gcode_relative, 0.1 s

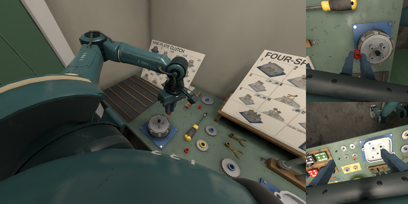R 191 -453 352, 0 0 -100, 0 100 0, 110. L 360 211 121, 0 0 -100, -95 30 0, 17. Base. Head 44 46. Camera 87 56 493, 50 48 -72, 69 -72 0

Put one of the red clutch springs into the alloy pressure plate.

T2 G91 G1 X-9.2 Y7.2 Z-1.5 A0.0 B0.3 C-6.0 S8.9
